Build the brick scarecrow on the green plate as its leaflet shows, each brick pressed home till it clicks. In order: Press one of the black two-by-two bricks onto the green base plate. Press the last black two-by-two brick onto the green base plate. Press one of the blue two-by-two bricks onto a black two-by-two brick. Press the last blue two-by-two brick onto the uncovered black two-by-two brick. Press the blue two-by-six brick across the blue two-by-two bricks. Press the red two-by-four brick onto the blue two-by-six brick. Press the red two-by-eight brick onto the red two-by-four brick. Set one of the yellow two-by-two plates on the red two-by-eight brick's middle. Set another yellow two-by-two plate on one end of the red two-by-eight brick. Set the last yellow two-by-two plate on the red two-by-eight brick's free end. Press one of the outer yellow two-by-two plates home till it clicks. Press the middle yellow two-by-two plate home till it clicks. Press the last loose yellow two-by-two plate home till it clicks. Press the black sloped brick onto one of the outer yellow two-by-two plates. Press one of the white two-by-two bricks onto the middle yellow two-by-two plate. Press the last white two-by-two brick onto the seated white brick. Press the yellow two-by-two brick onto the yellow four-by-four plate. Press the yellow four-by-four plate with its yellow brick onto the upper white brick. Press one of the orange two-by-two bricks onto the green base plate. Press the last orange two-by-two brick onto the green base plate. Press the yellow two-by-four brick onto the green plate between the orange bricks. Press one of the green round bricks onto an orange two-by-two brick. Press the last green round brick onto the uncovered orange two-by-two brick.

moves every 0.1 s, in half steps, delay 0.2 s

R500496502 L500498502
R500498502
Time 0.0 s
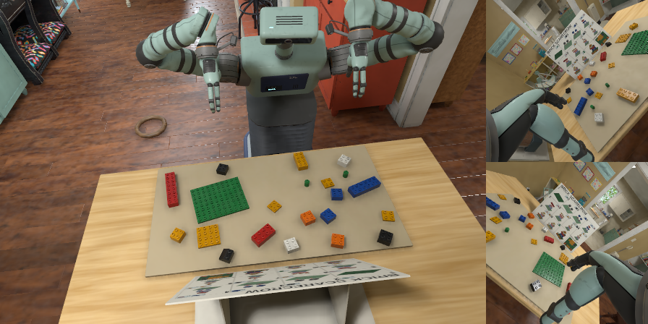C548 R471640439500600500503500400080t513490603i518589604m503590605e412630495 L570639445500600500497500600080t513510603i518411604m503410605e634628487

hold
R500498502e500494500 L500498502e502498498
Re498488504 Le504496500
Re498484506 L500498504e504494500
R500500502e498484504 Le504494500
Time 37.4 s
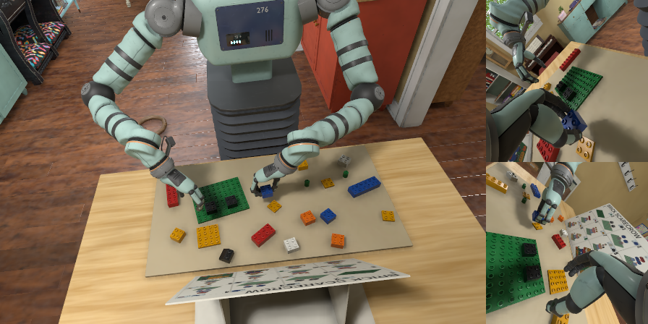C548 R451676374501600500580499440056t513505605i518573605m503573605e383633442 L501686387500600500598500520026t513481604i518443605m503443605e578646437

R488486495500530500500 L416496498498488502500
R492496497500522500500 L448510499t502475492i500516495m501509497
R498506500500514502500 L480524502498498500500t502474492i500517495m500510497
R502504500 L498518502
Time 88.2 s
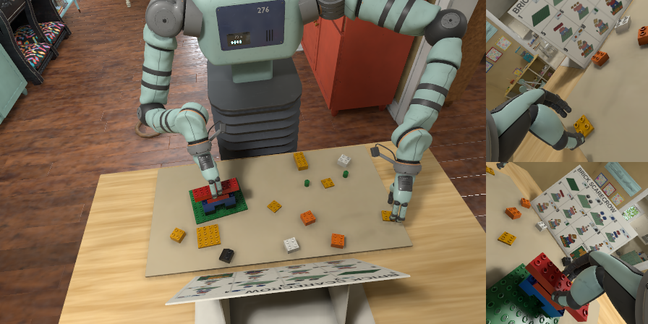C548 R468675382500600499530499405026t514519604i518557605m504557605e413661452 L590691370499600500514500599040t513487604i518435605m504435605e620601445

R500512502
R498520502
R498526502
R498528502t502526491i499482494
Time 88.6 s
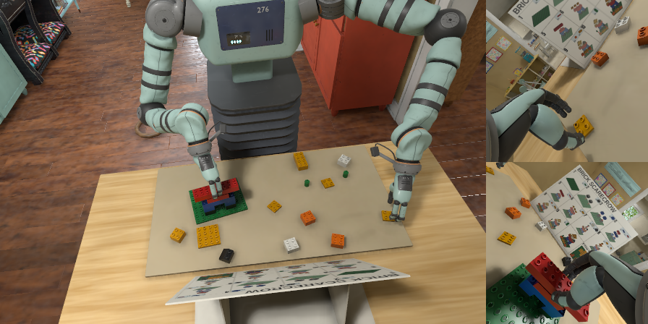C548 R469676382500600499530499405026t513519604i518557605m504557605e413661452 L590691370499600500514500599040t513487604i518435605m504435605e620601444

R498522502t502527491
hold
hold
hold
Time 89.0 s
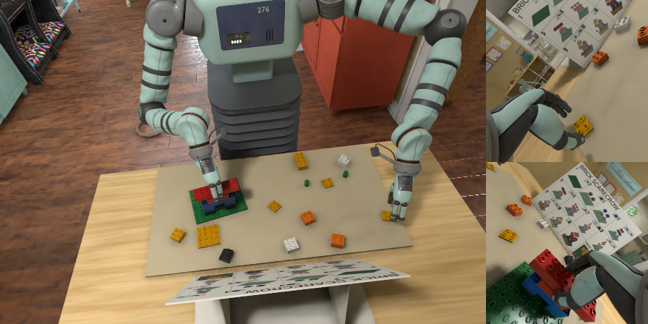C548 R469679382500600499530499405025t513519604i518556605m504557605e412661454 L590691370499600500514500599040t513487604i518435605m504435605e620601444

R498500502t502521494i499487496m500494498
R498496502t501507499i500496499m500498500
R498490502t500499500i500501500m500501500
R498484502t500499500i500501500m500501500
R500480504500502500500t500499500i500501500m500502500
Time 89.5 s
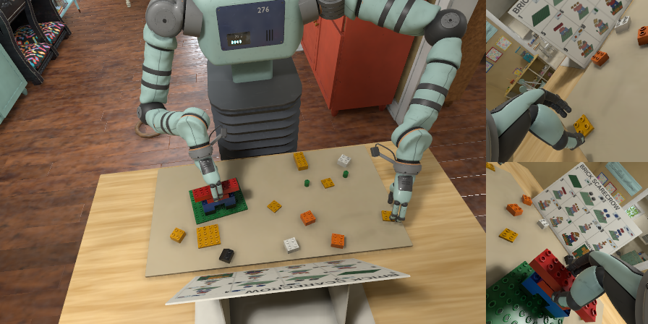C548 R469679382500600499530499405026t513518604i518557605m504557605e412661454 L590691370499600500514500599040t513487604i518435605m504435605e620601444

R500480504t500499500i500502500m500502500
R498486504t500495500i500506500m500506500
Rt500496500i500508500m500506500
Ri500505500
